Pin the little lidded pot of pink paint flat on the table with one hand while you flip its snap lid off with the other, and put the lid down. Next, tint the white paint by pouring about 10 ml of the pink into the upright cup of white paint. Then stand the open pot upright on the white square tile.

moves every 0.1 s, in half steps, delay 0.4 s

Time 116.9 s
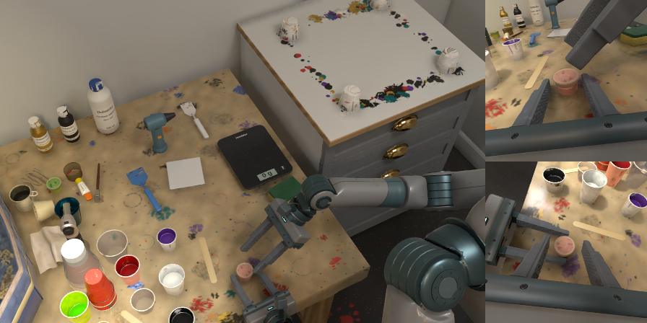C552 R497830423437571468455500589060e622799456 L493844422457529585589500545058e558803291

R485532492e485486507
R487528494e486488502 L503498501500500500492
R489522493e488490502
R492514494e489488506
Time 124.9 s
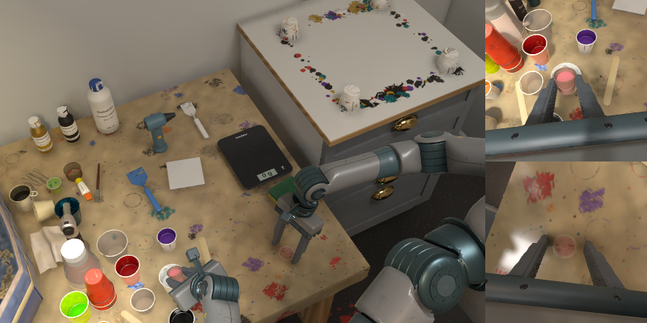C552 R522845438479596482433500574066e617781475 L450823409457576549575500567035e499762292

R543436509492500509500 L503494497474500477500e431360585
R547436510490500509500e547494542 L501492496474500477500e435332605
R549432510490500509500e551492542 L500492494474500477500e445326623
R549430510488500510500e551492541 L504492499476500478500
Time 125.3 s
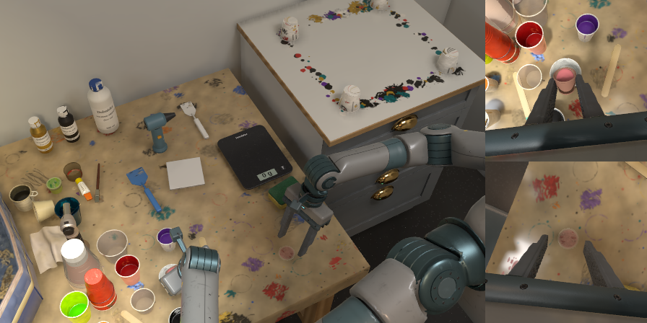C552 R526836439476595479433500574066e622780480 L450823409471590533575500567035e484745304

R549434508490500509500 L503492501482500483500
R540446506492500507500 L504494499488500489500
R528462504495498506500
R517476501497498503500
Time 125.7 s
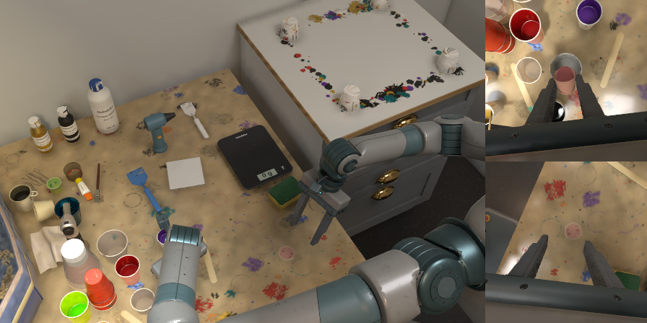C552 R534824441471592475433499575066e631779487 L450823408484597517575500567035e473720320

hold
hold
hold
R503498501
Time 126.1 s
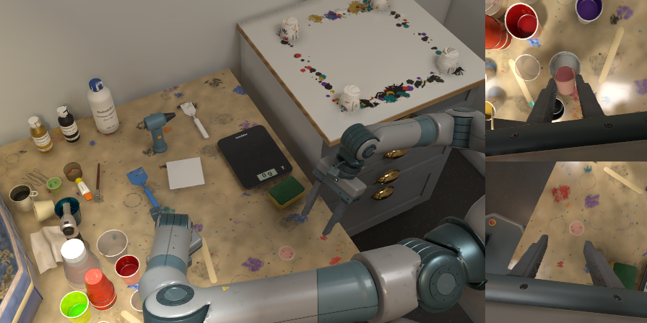C552 R541816443466589471433499575066e639779493 L450822409490599511575500567035e470708331

hold
L504496499
hold
hold
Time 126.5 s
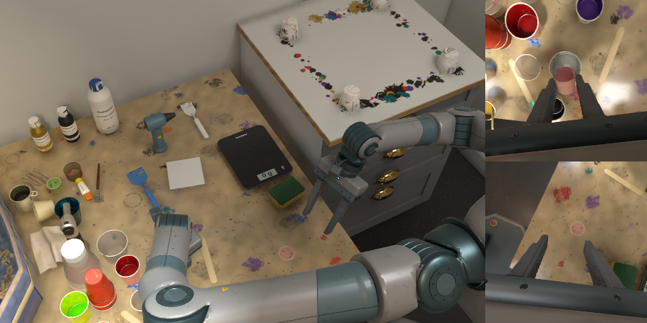C552 R541815443466589470433500574066e640778493 L450822409490599511575500567035e470709331

hold
L502498499503500501500
L502498499506500505500
L501500497512500511500
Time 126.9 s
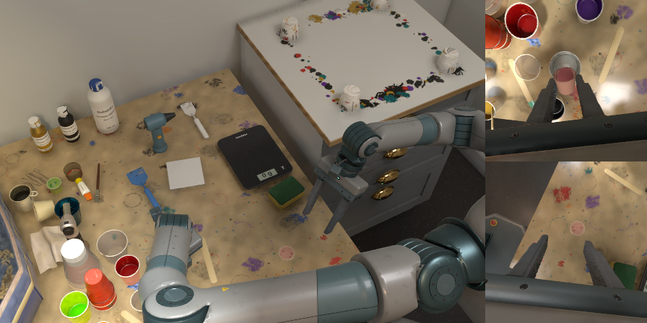C552 R541815443466589470433500574066e640778493 L450822409490599511575500567035e470709331

L503500495518500517500
L506502498523500520500e534626397
L505500503526500521500
L503500503524500522500
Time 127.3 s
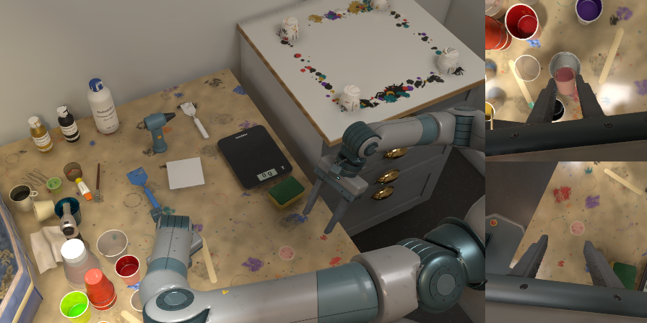C552 R541815443466589470433500574066e640778493 L450822409489599513575500567035e470709330

L502498499524500522500
L500498500525500526500
L498496501530498528500
L497496503532498530500
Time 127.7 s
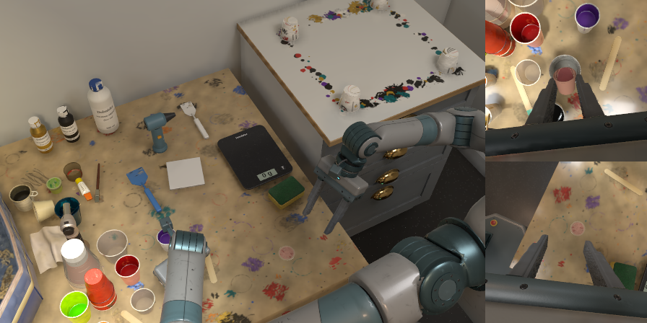C552 R541815442466589470433500574066e640778493 L450823409476593528575499566035e479737309

L497494503532500530500
L497494503532500530500
L497496505532500530500
L497496505532500530500
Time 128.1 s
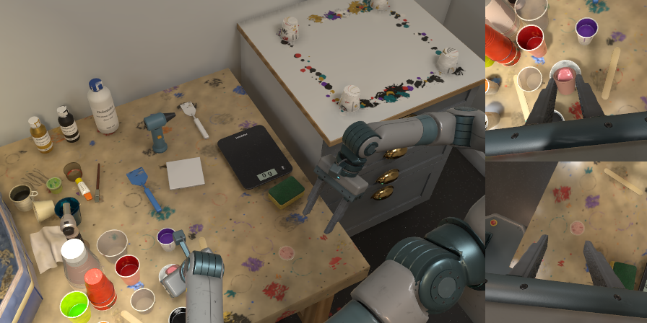C552 R541815443466589470433500574066e640778493 L450823410464584540575500567035e487750301

L498496507532500530500
L495498506533500531500
L496498508534500529500
L496500508532500530500
